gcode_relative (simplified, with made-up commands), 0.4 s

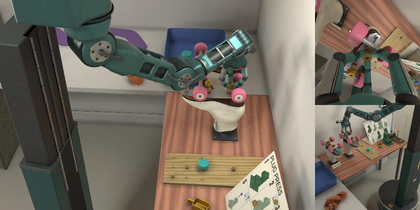R 447 440 281, 0 -1 -100, 24 -97 1, 19, tips 0 -18 151, 14 8 150, -17 10 151. Base. Camera 466 -884 1261, -18 75 -64, 98 22 -2

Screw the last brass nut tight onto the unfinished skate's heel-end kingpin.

G91 G1 X-0.1 Y0.7 Z-0.1 A0.3 B0.2 C-37.6 S4.6
M100 (middle) -0.4 0.6 1.1
